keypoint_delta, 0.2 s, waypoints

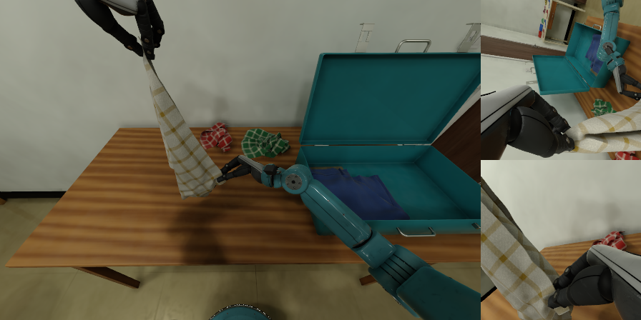R -60 411 328, -89 39 -23, -25 0 97, 0, tips 14 42 126, 22 53 126, 4 51 127. L -161 74 334, -7 82 57, -99 2 -14, 0, tips 14 -39 125, 21 -52 126, 4 -51 125. Base. Head 0 46. Camera 582, 0 72 70, 100 0 0

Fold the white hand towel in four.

R518483500509521505509521505t502516495i499491497m501494497 L498504502487507486486507491t502487496i499510496m500502499 B500500500 E500500
